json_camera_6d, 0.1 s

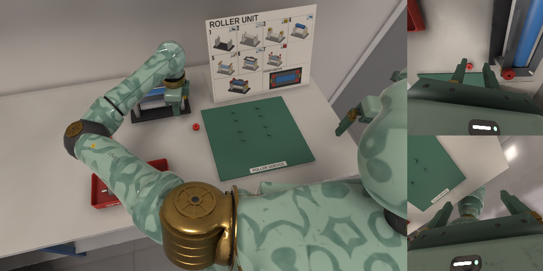R 424 -3 612, -1 53 85, 99 14 -8, 110. L -89 -95 778, -1 53 85, 3 -85 53, 37. Base. Camera 1584, 0 -53 -85
{"right": {"position": [0.424, -0.003, 0.612], "rotation": [0.160, -0.837, 0.524, 0.987, 0.140, -0.077], "gripper": 0.110}, "left": {"position": [-0.089, -0.095, 0.778], "rotation": [-0.999, -0.035, 0.009, 0.034, -0.847, 0.531], "gripper": 0.037}, "base": [0.000, 0.000, 0.000]}

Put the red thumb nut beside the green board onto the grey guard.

{"right": {"position": [0.424, -0.003, 0.612], "rotation": [0.160, -0.837, 0.524, 0.987, 0.140, -0.077], "gripper": 0.110}, "left": {"position": [-0.047, -0.075, 0.797], "rotation": [-0.984, 0.152, -0.098, -0.180, -0.829, 0.529], "gripper": 0.037}, "base": [0.000, 0.000, 0.000]}
